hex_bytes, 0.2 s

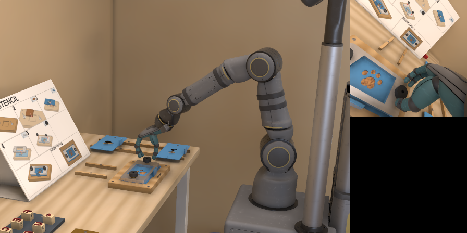R -69 641 1737, 1 100 -1, -89 1 46, 37, tips 13 15 104, 20 64 105, 5 64 106. Base. Camera 1549, 1 28 96, 100 -4 0

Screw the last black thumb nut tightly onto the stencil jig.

8058047F98087EF5588BE800800800800800800800800800800800800
